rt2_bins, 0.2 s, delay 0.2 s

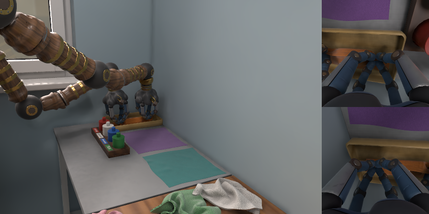R 869 148 825, 20 20 -96, -53 84 6, 6, tips 0 -13 179, 11 -2 178, -1 13 178, -12 2 178. L 713 195 817, 17 1 -99, -83 -53 -15, 8, tips 0 15 177, 13 1 177, -1 -13 177, -13 0 177. Base. Camera -47 -1023 1341, 63 72 -30, 76 -65 3

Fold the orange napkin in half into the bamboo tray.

0 128 128 127 128 128 128 255 128 128 128 128 128 128 128 128 128 128 128 128 128 128 128 128 128 128 255 128 128 128 128 128 128 128 128 128 128 128 128 128 128 128
